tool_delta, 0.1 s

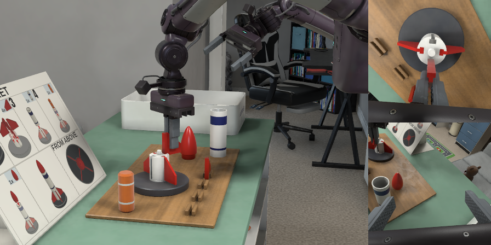R 110 196 1615, -73 52 -44, -64 -32 70, 110. L -28 350 1229, 0 100 0, -63 0 78, 4. Camera 459, 0 24 97, 100 0 0

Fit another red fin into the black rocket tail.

R500500500 L500500524500500500496
